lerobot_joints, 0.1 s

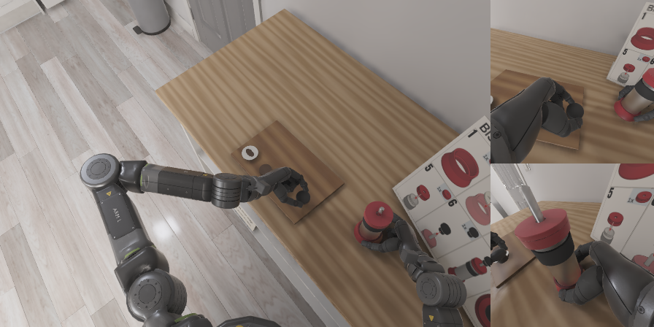R joints 72 14 -63 74 -90 48 -151, 554 127 882, -39 66 -64, 86 51 1, 58, tips 15 9 124, 24 80 125, 7 84 125, -10 43 56, -22 41 51. L joints 99 93 -97 136 46 -44 111, 452 291 931, 38 -59 -71, -84 -54 0, 16, tips 16 -25 124, 14 -69 125, 7 -43 65, -10 -40 58, -21 -40 52. Torso joints 206. Base. Camera 224 -10 1804, 16 47 -87, 84 -52 -13
{"right_j1.pos": 71.9, "right_j2.pos": 14.3, "right_j3.pos": -63.1, "right_j4.pos": 73.9, "right_j5.pos": -90.3, "right_j6.pos": 47.6, "right_j7.pos": -151.3, "right_grip.pos": 60, "right_thumb_x.pos": 15.3, "right_thumb_y.pos": 9.4, "right_thumb_z.pos": 124.4, "right_index_x.pos": 23.6, "right_index_y.pos": 79.9, "right_index_z.pos": 125.4, "right_middle_x.pos": 7.4, "right_middle_y.pos": 84.4, "right_middle_z.pos": 125.1, "right_ring_x.pos": -10.0, "right_ring_y.pos": 43.1, "right_ring_z.pos": 55.7, "right_little_x.pos": -21.8, "right_little_y.pos": 41.4, "right_little_z.pos": 51.2, "left_j1.pos": 99.4, "left_j2.pos": 92.6, "left_j3.pos": -96.6, "left_j4.pos": 136.3, "left_j5.pos": 45.8, "left_j6.pos": -44.2, "left_j7.pos": 110.9, "left_grip.pos": 17, "left_thumb_x.pos": 15.6, "left_thumb_y.pos": -25.0, "left_thumb_z.pos": 124.4, "left_index_x.pos": 14.5, "left_index_y.pos": -69.2, "left_index_z.pos": 125.0, "left_middle_x.pos": 6.6, "left_middle_y.pos": -43.5, "left_middle_z.pos": 65.0, "left_ring_x.pos": -9.5, "left_ring_y.pos": -40.4, "left_ring_z.pos": 57.9, "left_little_x.pos": -21.1, "left_little_y.pos": -39.6, "left_little_z.pos": 52.4, "t1.pos": 206.3, "forward.pos": 0.0, "left.pos": 0.0, "turn_left.pos": 0.0}

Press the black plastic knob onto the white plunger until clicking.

{"right_j1.pos": 71.9, "right_j2.pos": 14.2, "right_j3.pos": -63.1, "right_j4.pos": 73.9, "right_j5.pos": -90.3, "right_j6.pos": 47.7, "right_j7.pos": -151.2, "right_grip.pos": 44, "right_thumb_x.pos": 17.3, "right_thumb_y.pos": 31.4, "right_thumb_z.pos": 122.4, "right_index_x.pos": 22.7, "right_index_y.pos": 69.6, "right_index_z.pos": 124.4, "right_middle_x.pos": 5.4, "right_middle_y.pos": 73.3, "right_middle_z.pos": 124.1, "right_ring_x.pos": -10.1, "right_ring_y.pos": 43.3, "right_ring_z.pos": 55.3, "right_little_x.pos": -21.3, "right_little_y.pos": 41.0, "right_little_z.pos": 51.7, "left_j1.pos": 104.4, "left_j2.pos": 83.6, "left_j3.pos": -92.9, "left_j4.pos": 135.4, "left_j5.pos": 50.6, "left_j6.pos": -53.6, "left_j7.pos": 114.0, "left_grip.pos": 1, "left_thumb_x.pos": 19.5, "left_thumb_y.pos": -63.3, "left_thumb_z.pos": 107.5, "left_index_x.pos": 22.4, "left_index_y.pos": -29.2, "left_index_z.pos": 106.0, "left_middle_x.pos": 6.6, "left_middle_y.pos": -43.5, "left_middle_z.pos": 64.1, "left_ring_x.pos": -9.6, "left_ring_y.pos": -40.9, "left_ring_z.pos": 57.4, "left_little_x.pos": -20.9, "left_little_y.pos": -40.1, "left_little_z.pos": 51.8, "t1.pos": 206.3, "forward.pos": 0.0, "left.pos": 0.0, "turn_left.pos": 0.0}
